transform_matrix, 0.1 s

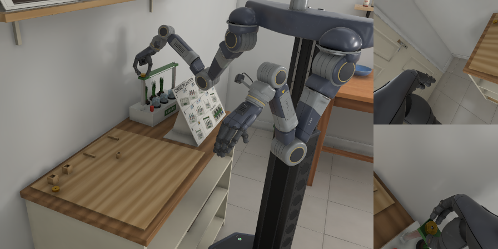R 256 -693 278, -1 0 -100, 74 -67 -1, 27, tips 14 25 124, 24 69 125, 6 67 125, -10 41 57, -22 42 51. L 428 146 325, 0 0 -100, -100 0 0, 96, tips 15 12 123, 21 -106 124, 4 -106 125, -13 -107 122, -28 -104 102. Base. Camera 1089 778 835, -54 -71 -45, -81 59 5
right matrix: 0.671 0.741 -0.007 0.256 0.741 -0.671 0.002 -0.693 -0.004 -0.006 -1.000 0.278; gripper: 0.027; thumb: 0.014 0.025 0.124; index: 0.024 0.069 0.125; middle: 0.006 0.067 0.125; ring: -0.010 0.041 0.057; little: -0.022 0.042 0.051
left matrix: 0.000 -1.000 -0.002 0.428 -1.000 0.000 0.000 0.146 0.000 0.002 -1.000 0.325; gripper: 0.096; thumb: 0.015 0.012 0.123; index: 0.021 -0.106 0.124; middle: 0.004 -0.106 0.125; ring: -0.013 -0.107 0.122; little: -0.028 -0.104 0.102
base: 0.000 0.000 0.000

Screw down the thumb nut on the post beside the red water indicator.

right matrix: 0.299 0.954 0.000 0.256 0.954 -0.299 0.002 -0.694 0.002 -0.001 -1.000 0.277; gripper: 0.029; middle: 0.006 0.069 0.125; ring: -0.010 0.041 0.060; little: -0.021 0.040 0.053
left matrix: 0.000 -1.000 -0.002 0.429 -1.000 0.000 0.001 0.146 -0.001 0.002 -1.000 0.325
